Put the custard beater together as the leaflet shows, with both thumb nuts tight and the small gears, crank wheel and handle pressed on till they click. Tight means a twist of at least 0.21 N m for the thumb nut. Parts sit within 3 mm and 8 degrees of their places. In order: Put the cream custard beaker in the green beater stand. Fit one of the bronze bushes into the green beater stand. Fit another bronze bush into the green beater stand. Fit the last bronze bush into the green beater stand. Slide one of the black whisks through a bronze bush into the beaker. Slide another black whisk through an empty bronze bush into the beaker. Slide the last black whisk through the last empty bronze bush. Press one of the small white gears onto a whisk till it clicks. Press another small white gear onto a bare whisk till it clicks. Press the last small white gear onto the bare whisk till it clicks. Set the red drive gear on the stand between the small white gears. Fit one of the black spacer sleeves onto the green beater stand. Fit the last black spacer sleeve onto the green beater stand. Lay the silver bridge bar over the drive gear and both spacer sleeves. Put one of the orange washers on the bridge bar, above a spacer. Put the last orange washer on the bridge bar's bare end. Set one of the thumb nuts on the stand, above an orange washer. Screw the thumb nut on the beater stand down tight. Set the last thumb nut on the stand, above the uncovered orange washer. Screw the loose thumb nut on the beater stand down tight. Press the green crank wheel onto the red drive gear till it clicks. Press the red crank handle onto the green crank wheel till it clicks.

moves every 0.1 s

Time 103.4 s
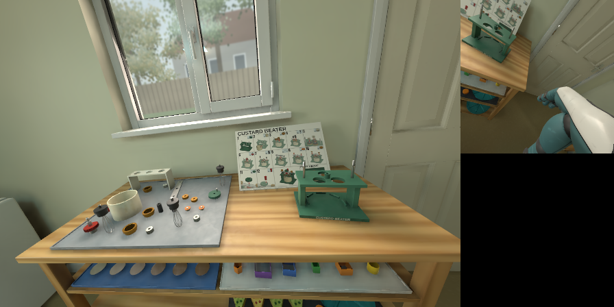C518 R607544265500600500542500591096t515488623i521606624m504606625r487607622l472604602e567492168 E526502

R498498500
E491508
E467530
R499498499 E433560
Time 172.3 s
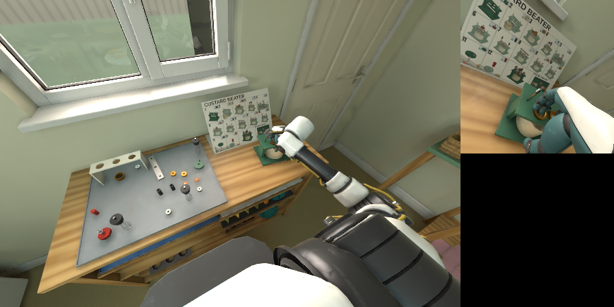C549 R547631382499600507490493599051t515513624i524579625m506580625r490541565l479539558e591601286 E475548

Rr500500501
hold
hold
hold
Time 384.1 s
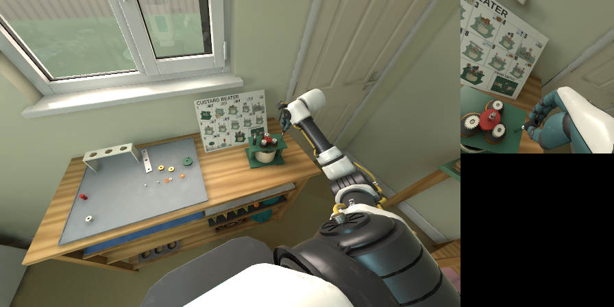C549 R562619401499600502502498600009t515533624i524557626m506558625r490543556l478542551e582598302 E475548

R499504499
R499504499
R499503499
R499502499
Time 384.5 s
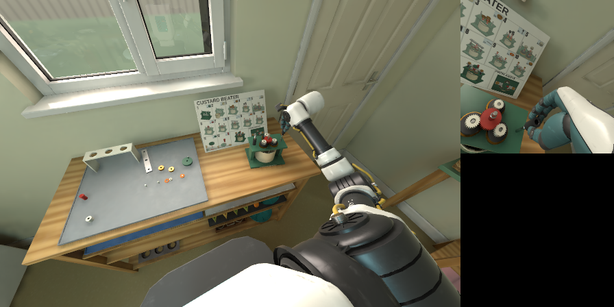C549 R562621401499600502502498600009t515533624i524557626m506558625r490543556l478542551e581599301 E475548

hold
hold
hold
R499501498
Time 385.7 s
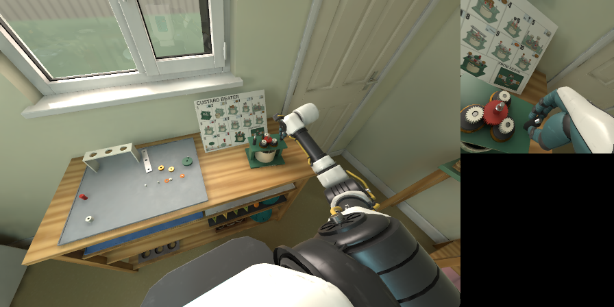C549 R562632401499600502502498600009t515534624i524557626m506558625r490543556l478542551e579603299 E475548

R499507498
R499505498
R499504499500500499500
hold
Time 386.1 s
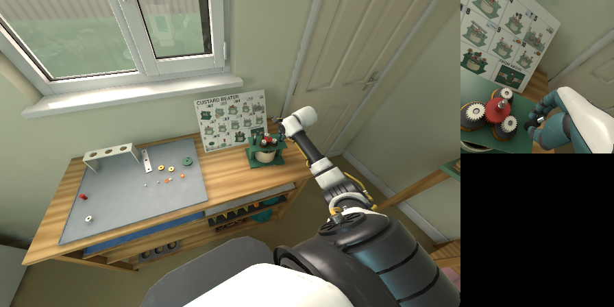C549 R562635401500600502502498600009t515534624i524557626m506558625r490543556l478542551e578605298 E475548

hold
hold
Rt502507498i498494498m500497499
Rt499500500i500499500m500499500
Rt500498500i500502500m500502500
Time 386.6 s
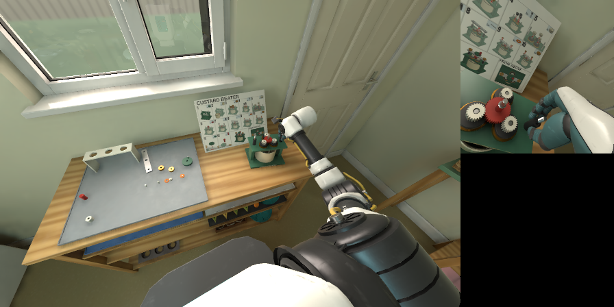C549 R562635401500600502502498600011t515532624i525558626m506559626r490543556l478542551e578605298 E475548

R499498498t500496500i500504500m500504500
Rt500494500i500510500m500507500r500499502l500499501
Rt500495500i499509499m500507500r500496504l501497503
Rt500499500i499504499m500504500r500499505l501498505
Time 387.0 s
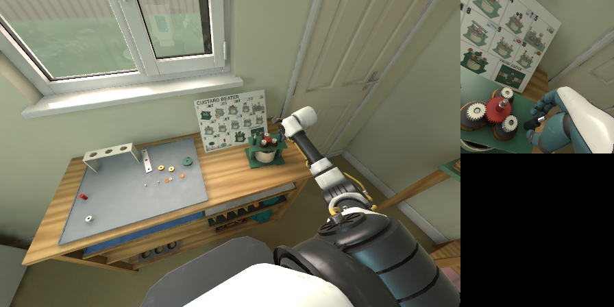C549 R562635401500600502502498600025t515527624i524567626m506567626r490541559l479539553e578605298 E475548

Rm500501500r500499503
R499494499m500499500r500501504l500500502
R499487499i500499500l500500502
R498478497502503499500r500501503
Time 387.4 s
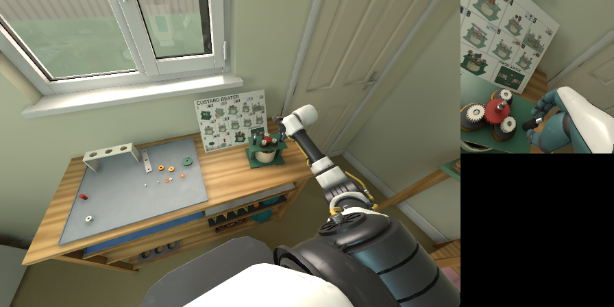C549 R562632401500600502503498600023t515528624i524566625m506566626r490541563l479539557e578604298 E475548

R498472494505507499500r500500502l500500502
R498470491507511499500l500500502
R498471486508513498500r500499501
R497474484509513498500r500499501l501500502
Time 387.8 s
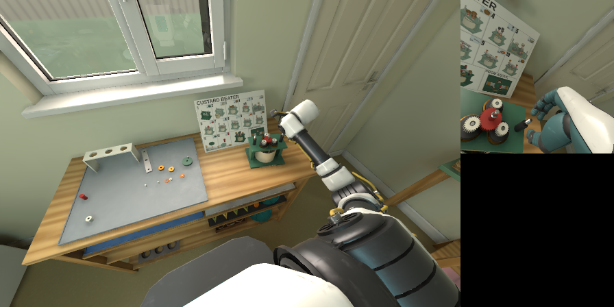C549 R562621397504599512518487597023t515528624i524566625m506566626r490541565l478539559e583602296 E475548

R497475484509513498500
R497481488506510499500r500499501
R498490493503505499500
R499497498
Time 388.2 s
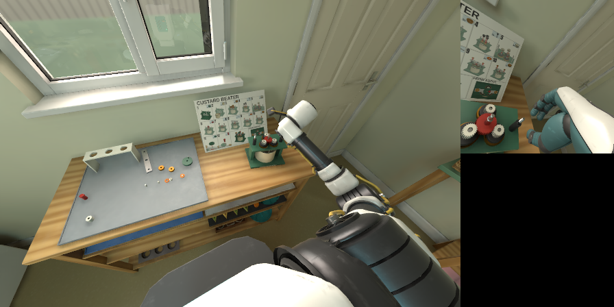C549 R562615394507598519529479593023t515528624i524566625m506566626r490540566l479539560e585602294 E475548

hold
hold
hold
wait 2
R498499500
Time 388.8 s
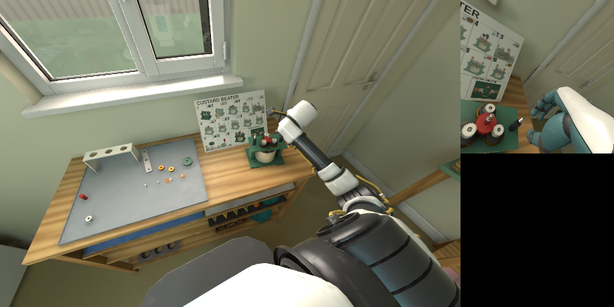C549 R562615394507598519529480594023t515528624i524566625m506566626r490540566l479539560e585602294 E475548

hold
hold
hold
B501501503
B503503510
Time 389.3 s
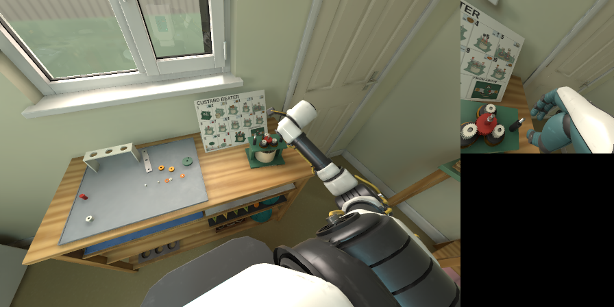C549 R561615394507598519529480594023t515528624i524566625m506566626r490540566l479539560e584602294 E475548

B507507521
B510512533
B514516544
B517519554
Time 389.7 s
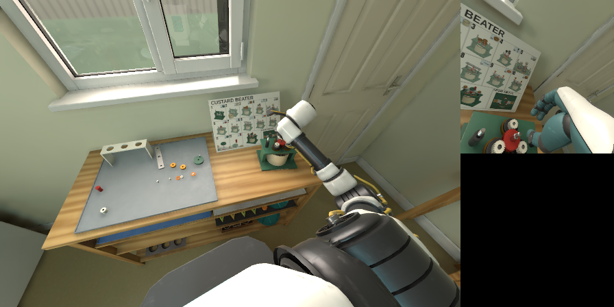C549 R561615394507598519529480594023t515528624i524566625m506566626r490540566l479539560e583603294 E475548

B519522563
B520524568
B522526573
B523527577
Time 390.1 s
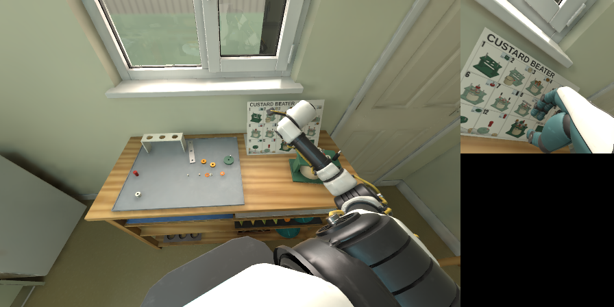C549 R561615394507598519529480594023t515528624i524566625m506566626r490540566l479539560e584603293 E475548

B523529581
B523528579
B523527577
B522526574
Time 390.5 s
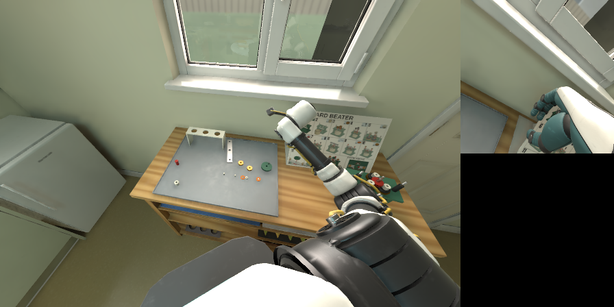C549 R561615394507598519529480594023t515528624i524566625m506566626r490540566l479539560e585603293 E475548

B520524567
B518522561
B516519553
B513516544
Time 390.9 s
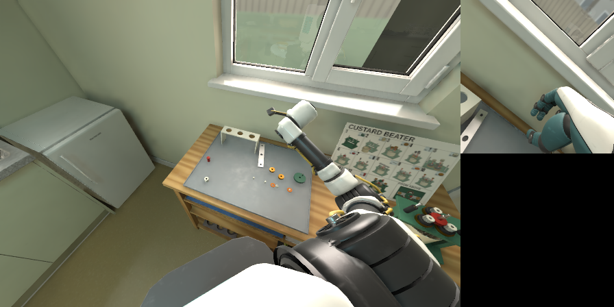C549 R562615393507598519529480594023t515528624i524566625m506566626r490540566l479539560e586602293 E475548

B510511533
B507507522
B503503510
hold
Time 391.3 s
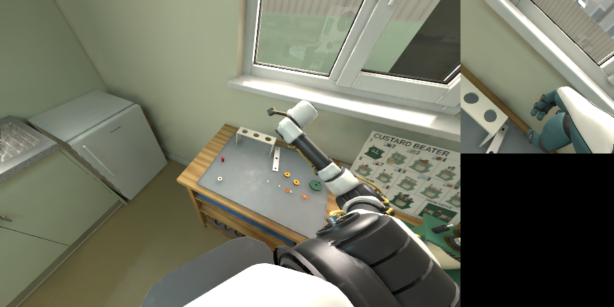C549 R562615394507598519529480594023t515528624i524566625m506566626r490540566l479539560e586602293 E475548

hold
R499498498500500500500
hold
hold
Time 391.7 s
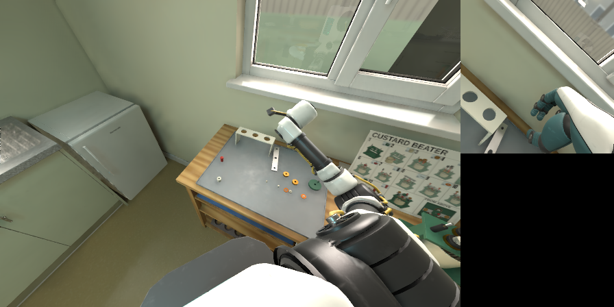C549 R561615394507598519529480594023t515528624i524566625m506566626r490540566l479539560e584603294 E475548

hold
hold
R499498499
hold
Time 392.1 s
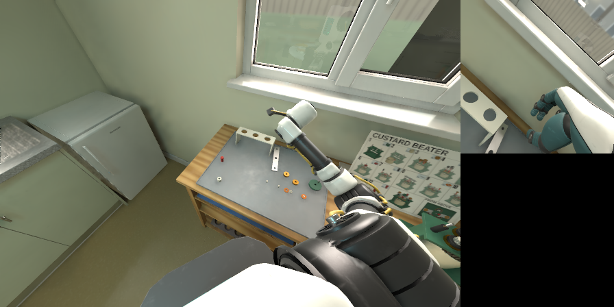C549 R561615394507598519529480594023t515528624i524566625m506566626r490540566l479539560e585603294 E475548

hold
Rt502501500i500502501
Rt522508499i501515502m500510503r500499503
Rt544528488i503543495m500534504r499505528l500499509
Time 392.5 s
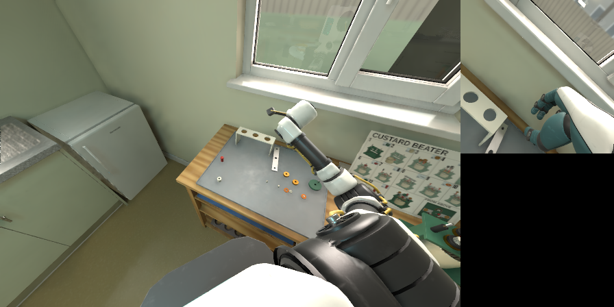C549 R561615394507598519529480594027t528532624i524575627m506572628r491539568l479539560e584603294 E475548

Rt548547472i503566478m499565493r494541553l494514535
Rt528558459i501555475m498571477r491587540l484554541
Rt499552460i500533477m498547477r491597503l480579517
Rt488531476i500512488m499520485r499561483l485568491
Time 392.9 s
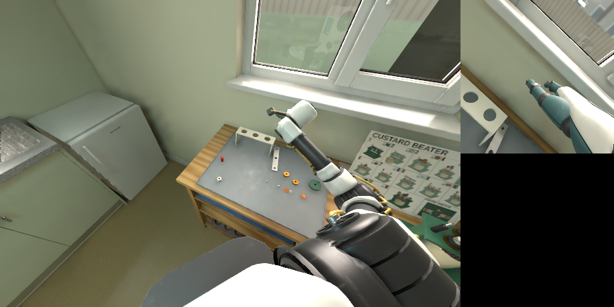C549 R561615394507598519529480594031t566596579i526639601m505647609r481630611l461602601e584603294 E475548

Rt490512492i500503497l495529487
Rt498496504i495483515m499486510r502497502l500508493
Rt495482511i490451529m499441519r502465516l502488508
Rt485468513i491422524m501405493r505418503l509449512
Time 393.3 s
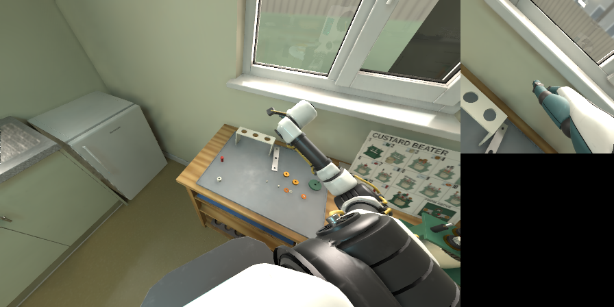C549 R561615394507598519529480594003t556592585i519611622m504610626r483616617l461611595e584603294 E475548

Rt473458505i496427510m502416459r507413467l516424487
Rt470461495i500458499m501455453r506442451l515438463
Rt478473493m500490472r503481463
Rt490487495i500496499m501498494
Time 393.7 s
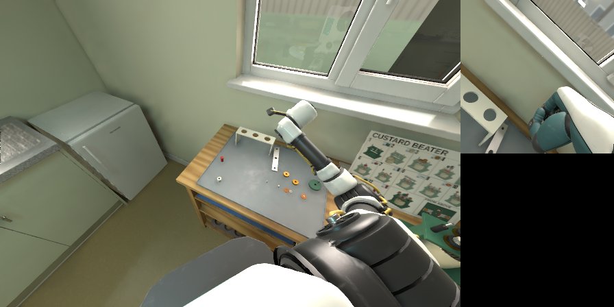C549 R561615394507598519529480594000t527547585i517551625m506544578r490540572l478539565e584603294 E475548

Rt494495497m500499495r500499493l501499494
R499502499t498498499i500498499r500501495l500500495
R499512498501501500500t498499499i500498499r500501496
R498523497t498499497
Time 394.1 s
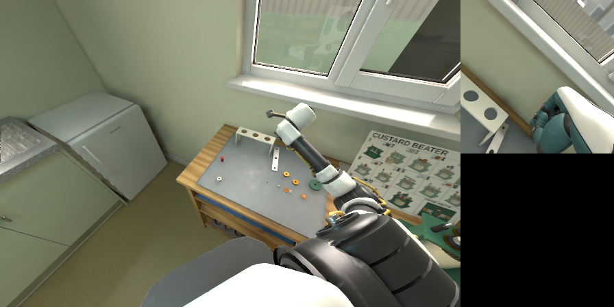C549 R561619393507598520530479593000t522544582i517548624m506543574r490540566l478539560e584604293 E475548

R497534496501502499500i500499500
R498540497502503499500i500498500
R498546497502503500500i500499500
R498546497503503500500i500501500
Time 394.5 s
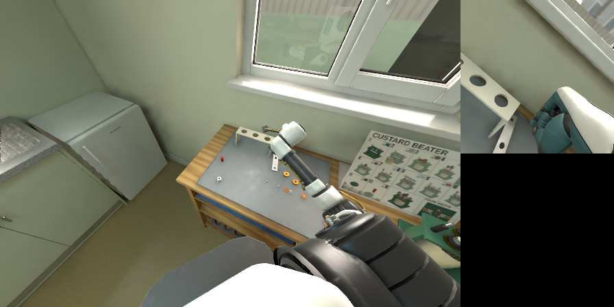C549 R561636393508597521533477592000t521544580i517547624m506543574r490540566l478539559e578613287 E475548

R498545496502503499500
R497540496502503499500i500501500
R498533497i500502501
R499527498502502500500i500502501
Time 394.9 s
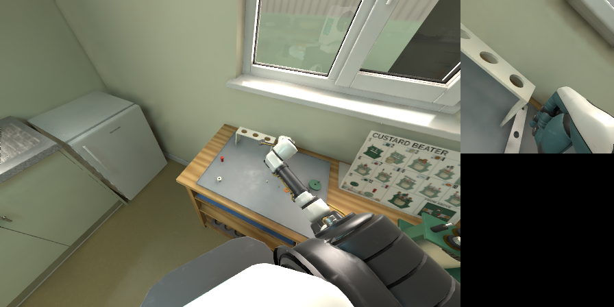C549 R560653392510597523536475590000t521544580i518546624m506543574r490540566l478539559e570621281 E475548

R499520499
R499513499
hold
R499500499
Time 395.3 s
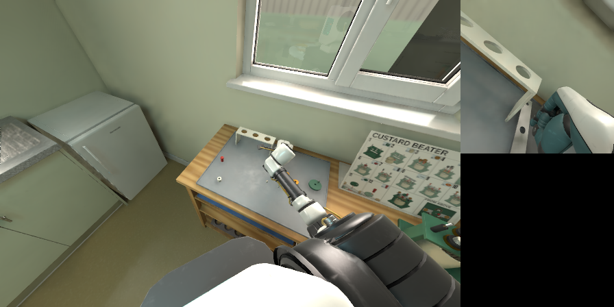C549 R560658391510597524537474589000t521544580i518547624m506543574r490540566l478539559e567623280 E475548

hold
hold
R499504500
R499509500
R499511500
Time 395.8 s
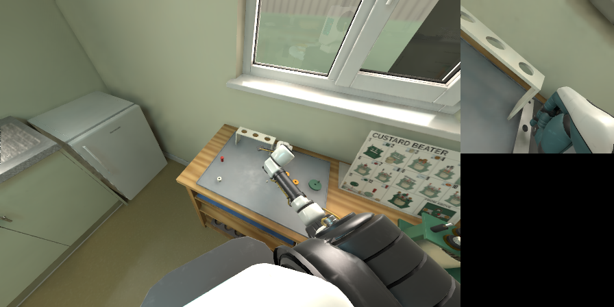C549 R560661392510597524537474589000t521544580i518547624m506543574r490540566l478539559e566623279 E475548

R500510500
R500509500
R499507500
R499506499
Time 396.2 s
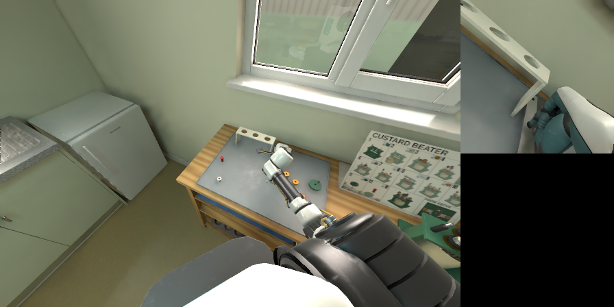C549 R560665392510597524537474589000t521544580i518547624m506543574r490540566l478539559e564624279 E475548

R499505499
R500503499
R499501500
R499500500
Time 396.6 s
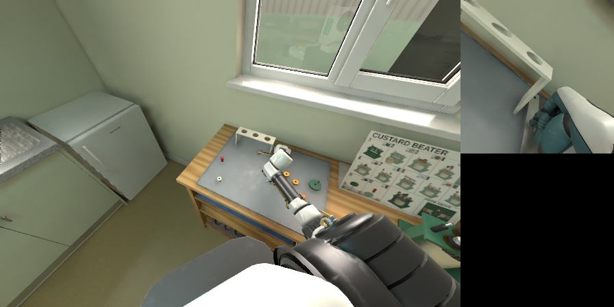C549 R560667392510597524537474589000t521544580i518547624m506543574r490540566l478539559e564624279 E475548

hold
Ri499501500
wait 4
R499499499
Ri499503501
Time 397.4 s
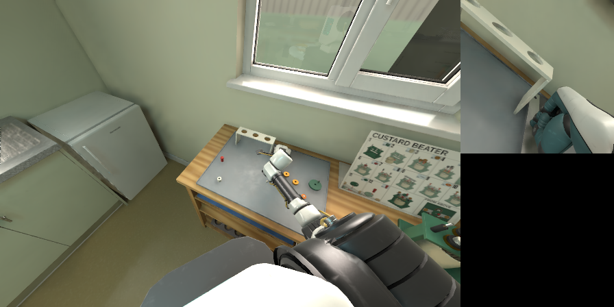C549 R560667392510597524537474589000t521544580i517546624m506543574r490540566l478539559e564624279 E475548

R500500498
R501499495i499504501
R502499492
R503499490
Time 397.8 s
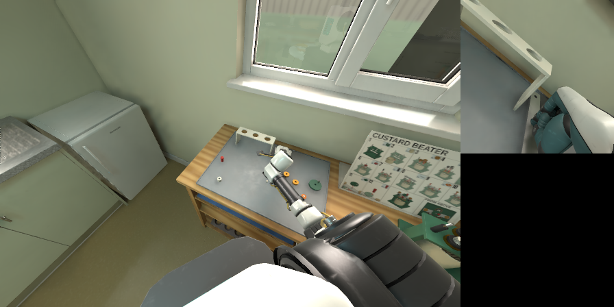C549 R561667390510597524537474589000t521544580i517548624m506543574r490540566l478539559e565624278 E475548

R503499488i499503501
R503499487i499504501
R502499488
R502499491i500501500
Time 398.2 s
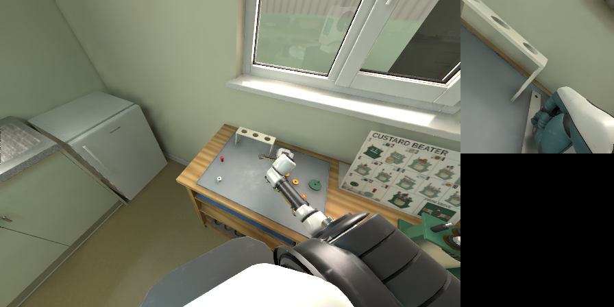C549 R562667385510597524537474589000t521544580i517549625m506543574r490540566l478539559e569624274 E475548

R501499494i500502501
hold
hold
Ri499502500
hold
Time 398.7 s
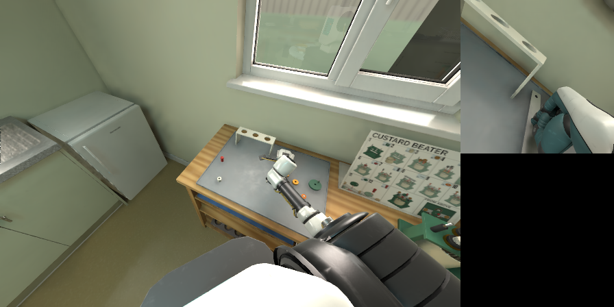C549 R563667384510597524537474589000t521544580i517548625m506543574r490540566l478539559e570624272 E475548

R499497500
R499490500i499503501
R499483500500499499500i499504501
R499483500499493499500i500502501
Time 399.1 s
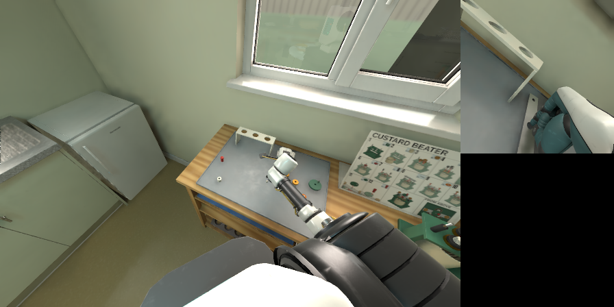C549 R563663384510596524536474590000t521544580i517549625m506543574r490540566l478539559e571623273 E475548

R499488499497487499500i500499500
R500492499497483499500
R500494500497481499500
R500495500497481498500
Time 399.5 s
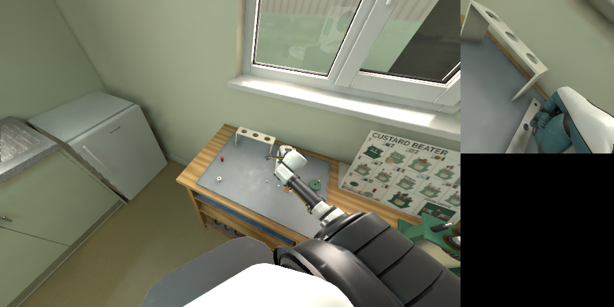C549 R563661384506597522512478597000t521544580i517547624m506543574r490540566l478539559e581617273 E475548

R499494500497482498500
R499494500497482499500
R499494501497482499500
R499496500498489499500
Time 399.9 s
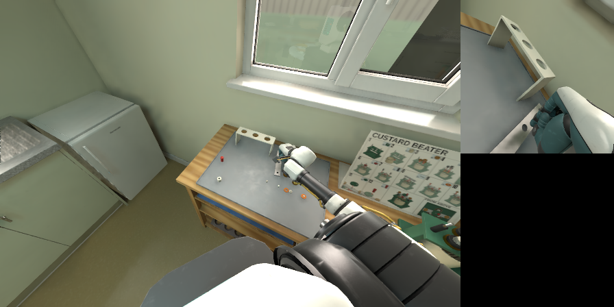C549 R563659385503598519487481597000t521544580i517547624m506543574r490540566l478539559e589609275 E475548

R499497500500496500500
hold
R499498500500500500500
hold
hold
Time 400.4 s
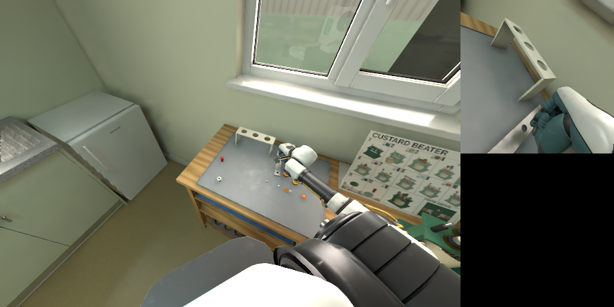C549 R563659384503598519485481597000t521544580i517547624m506543574r490540566l478539559e590608275 E475548

Rt500501502i500504501
Rt499499517i498518504
Rt497481538i497539504
Rt495458541i497550500l501500500
Rt495448525i499543496
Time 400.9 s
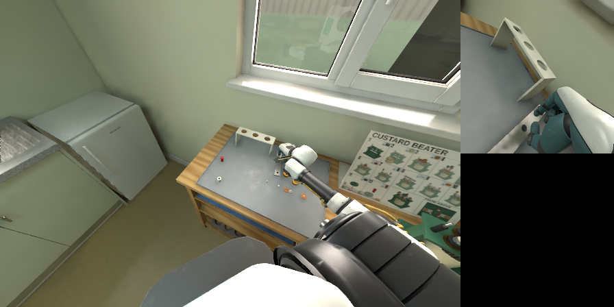C549 R563659384503598519486481597018t518528617i515580629m506543574r490540566l478539559e590608275 E475548

Rt497463507
Rt499482498
Rt500493498
hold
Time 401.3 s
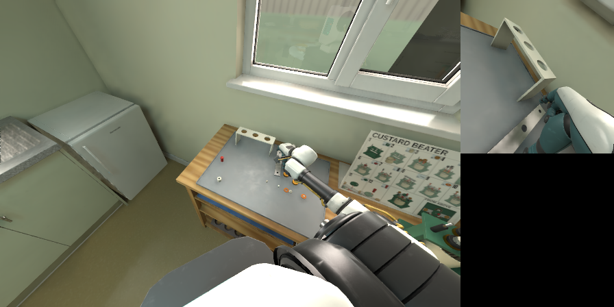C549 R563659384503598519486481597069t515490624i515605624m506543574r490540566l478539559e590608275 E475548

Rt499500500i501499500
R499498500499495499500t500515501i500488502
R499496500498488499500t500516499i500488501
R500495501497483498500t500513497i500486495
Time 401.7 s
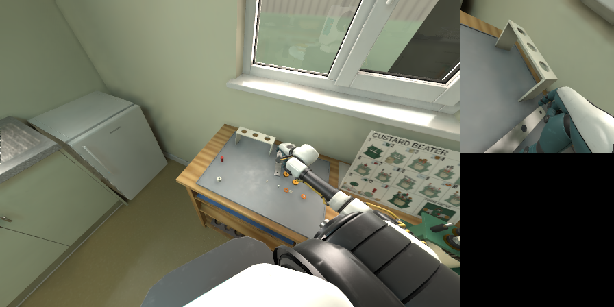C549 R563659385502598518478483596053t515501624i515595626m506543574r490540566l478539559e592606276 E475548

R500495501497481498500t500509492i500489490
R499495501497481499500t501511485i501487483
R499496502497482499500t501510486i501489487
R499497503497482498500t500504496i500499500
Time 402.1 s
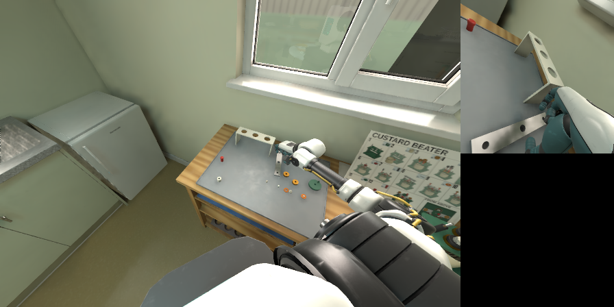C549 R563657385500599514453488587031t516514610i516578609m506543574r490540566l478539559e595598281 E475548

R498499503497481498500t499504498i500498499m501500498r500500499l501501499
R498501502497481499500t499498503i500499498m501500500r500499500l500501500
R499502502496481499500t499501501i501494494m500500499r500500499l500500499
R499502501496481498500t500504501i501494496m500500497r500500497l500500497
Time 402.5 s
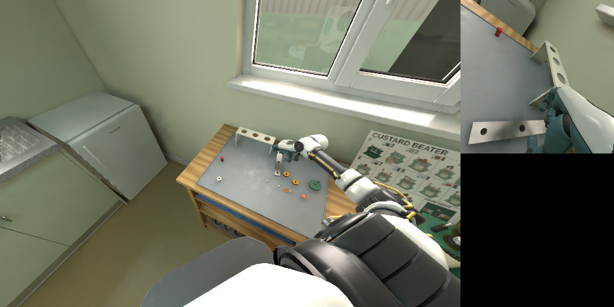C549 R563658386499600510431492572029t515515611i516575608m507543573r490540566l478539559e593598288 E475548

R498501501497481498500t501502496i500501500m500500501r500500501l500500501
R498502500497481499500t501501495i500503501
R499502500497481499500r500500502
R499502500497481498500t499498501i500499500
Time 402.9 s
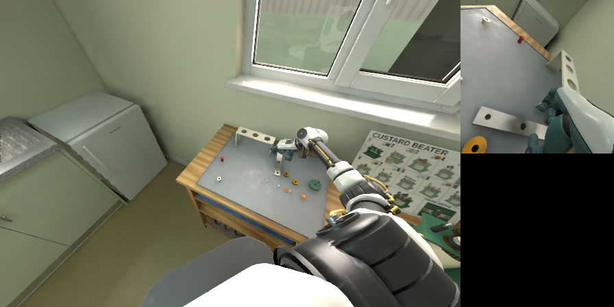C549 R562660387499600505414496551026t516518607i517575607m506543574r490540566l478539560e586600295 E475548

R499502500497481498500t500501500i499500500
R499504499497484498500
R499506499498489499500i500501500
R499505499499494499500
